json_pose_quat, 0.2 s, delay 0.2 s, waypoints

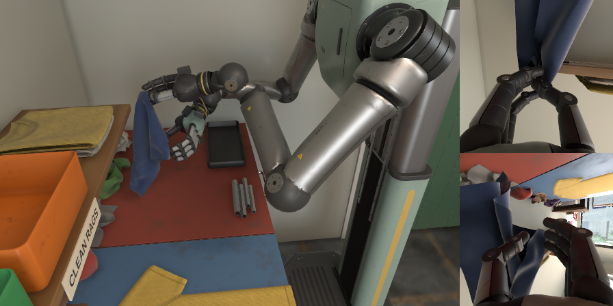R 566 -12 989, 52 78 -34, -84 55 -1, 24, tips 0 -21 144, 23 20 146, 0 21 146, -23 20 146. L 604 -37 1153, 94 -23 -24, 23 97 0, 0, tips 0 1 143, 23 3 143, 0 -13 149, -23 2 143. Base. Camera 444 830 1511, -5 -84 -54, -100 7 -3
{"right": {"position": [0.566, -0.012, 0.989], "rotation": [0.508, -0.392, 0.719, 0.268], "gripper": 0.024, "thumb": [0.000, -0.021, 0.144], "index": [0.023, 0.020, 0.146], "middle": [0.000, 0.021, 0.146], "ring": [-0.023, 0.020, 0.146]}, "left": {"position": [0.604, -0.037, 1.153], "rotation": [0.614, 0.093, 0.780, -0.073], "gripper": 0.000, "thumb": [0.000, 0.001, 0.143], "index": [0.023, 0.003, 0.143], "middle": [0.000, -0.013, 0.149], "ring": [-0.023, 0.002, 0.143]}, "base": [0.000, 0.000, 0.000]}

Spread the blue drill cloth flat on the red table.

{"right": {"gripper": 0.016, "thumb": [0.000, -0.015, 0.143], "index": [0.023, 0.015, 0.146], "middle": [0.000, 0.016, 0.146], "ring": [-0.023, 0.015, 0.146]}, "left": {"position": [0.604, -0.038, 1.154], "rotation": [0.615, 0.094, 0.779, -0.074], "thumb": [0.000, -0.009, 0.137], "middle": [0.000, 0.003, 0.142], "ring": [-0.023, 0.002, 0.142]}}
